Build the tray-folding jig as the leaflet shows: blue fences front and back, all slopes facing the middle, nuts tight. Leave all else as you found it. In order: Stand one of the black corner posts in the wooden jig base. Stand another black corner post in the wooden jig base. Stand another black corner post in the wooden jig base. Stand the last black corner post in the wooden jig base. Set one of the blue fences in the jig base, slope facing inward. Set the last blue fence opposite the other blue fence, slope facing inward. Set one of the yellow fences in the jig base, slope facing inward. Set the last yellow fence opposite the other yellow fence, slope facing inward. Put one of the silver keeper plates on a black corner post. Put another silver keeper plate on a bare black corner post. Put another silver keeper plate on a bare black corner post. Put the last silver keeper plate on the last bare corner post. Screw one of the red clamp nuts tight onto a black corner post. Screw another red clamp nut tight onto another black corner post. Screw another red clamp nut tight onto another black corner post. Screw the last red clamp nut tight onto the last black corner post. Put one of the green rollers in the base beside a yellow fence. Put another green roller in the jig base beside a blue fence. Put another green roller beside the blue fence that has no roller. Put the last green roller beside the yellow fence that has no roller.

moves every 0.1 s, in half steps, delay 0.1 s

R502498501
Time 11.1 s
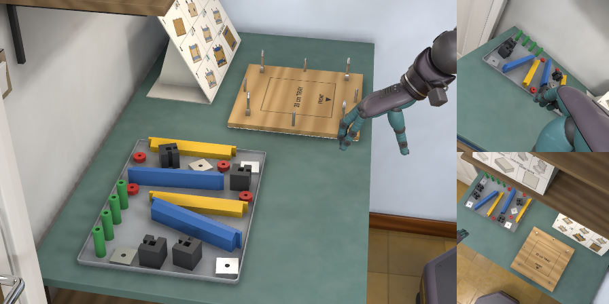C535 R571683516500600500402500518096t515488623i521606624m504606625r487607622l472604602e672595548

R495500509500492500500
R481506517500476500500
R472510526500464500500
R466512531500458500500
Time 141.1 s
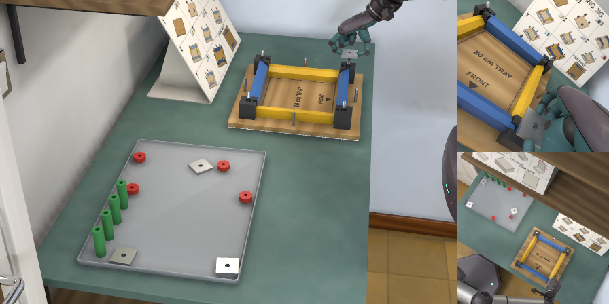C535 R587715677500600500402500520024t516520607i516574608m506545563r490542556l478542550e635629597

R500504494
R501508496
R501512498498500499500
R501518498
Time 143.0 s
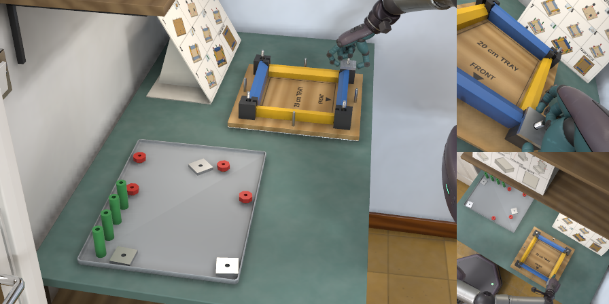C535 R587724677501600498402501520031t515516609i516578608m506544563r490542556l478542551e635635599

Ri500500501m500500508l501498504
Rt500501499i500499500m500501507r500500503l500499504
Rm500501508r500500502l501499504
R499484496m500501507r500500502l500500503
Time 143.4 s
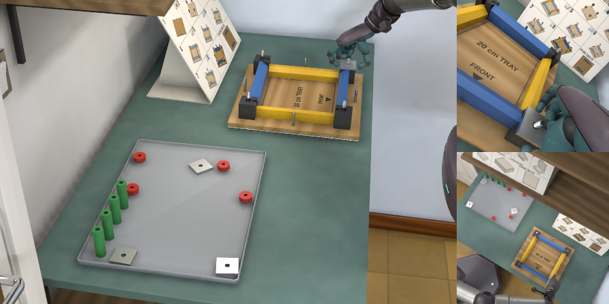C535 R587724677501600498402501520034t515513611i515581611m506544573r490540562l478539557e635635599

R501456496r500500502
R494436481502496501500r500500502l500500501
R480428453502488501500m500500499r500500502
R462442421500478500500m500499497
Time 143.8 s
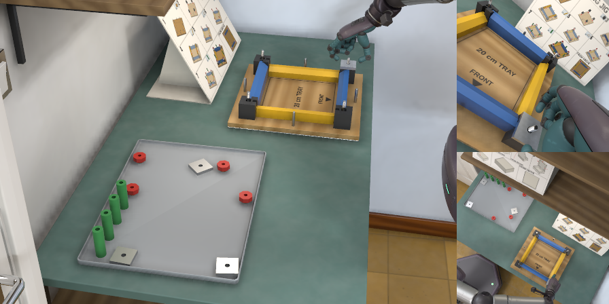C535 R587717675501600498402501519034t515513610i515581611m506544578r490540565l478539559e635631597

R449462396500472500500m500499496
R444484381500468500500
R440494373500466500500
R441498372500464500500
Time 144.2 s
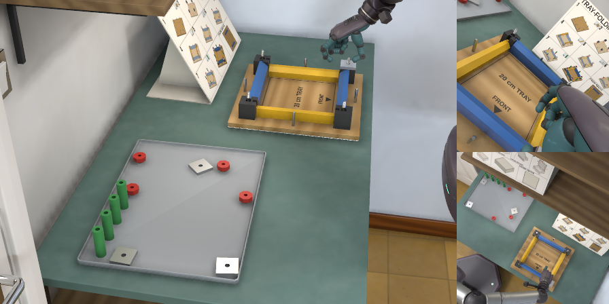C535 R579711661501600499400501506034t515513610i515581611m506543575r490540566l478539559e635618591

R439498371500464500500
R439498371500464500500
R439498371500466500500
R439498371500466500500
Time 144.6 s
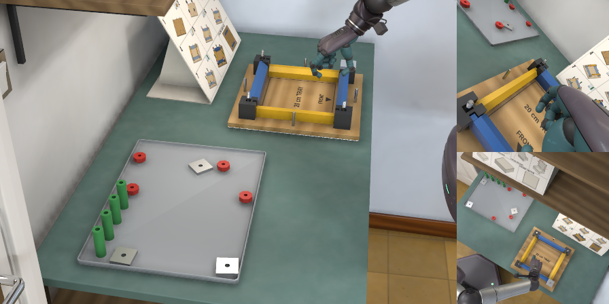C535 R569711640501600500401501485034t515513610i515581611m506543574r490540566l478539559e634609586

R441498372500466500500
R441498372497464501500
R440498373499464502500e467476480
R441498372500464500500e463480479
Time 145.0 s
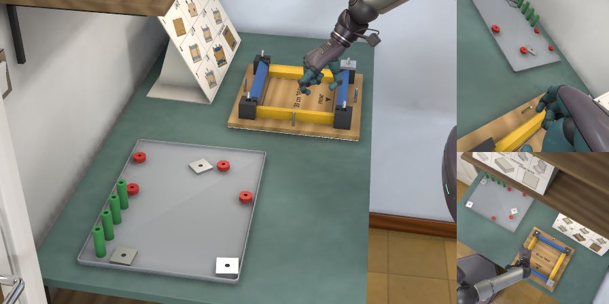C535 R557711616501600500407501463034t515513610i515581611m506543574r490540566l478539559e631604582

R441498372500464500500e460482480
R441498372500466500500
R440498373499466502500
R440498373499466502500
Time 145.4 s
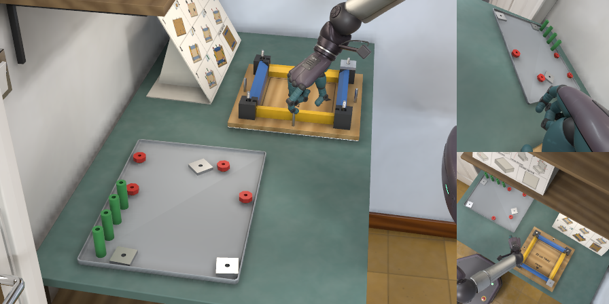C535 R547711594501600500417501444034t515513610i515581611m506543574r490540566l478539559e624601579

R440500373500464500500
R441498372500464500500
R441498372500464500500
R441498372499466502500
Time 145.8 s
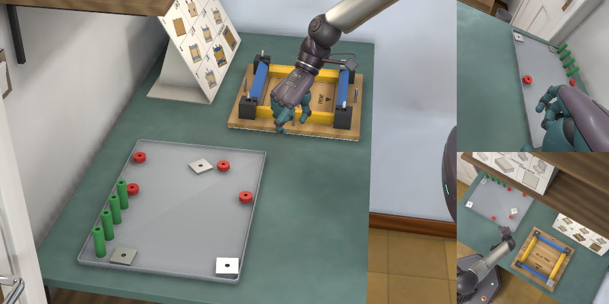C535 R537711573501600500430501428034t515513610i515581611m506543574r490540566l478539559e616600576

R441498372499466502500
R440498373499466502500
R440498373500466500500
R440498373500466500500
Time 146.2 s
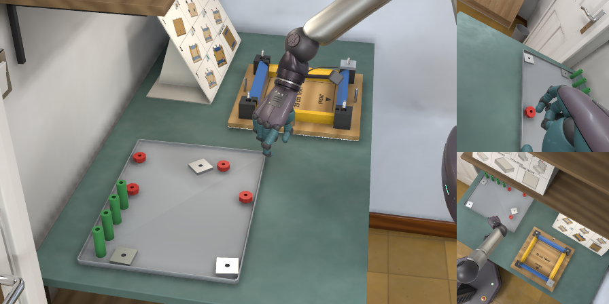C535 R526711551500600500446501416034t515513610i515581611m506543574r490540566l478539559e605600573

R441500372500464500500
R440498373499464502500
R442498374499464502500
R442498374497466501500
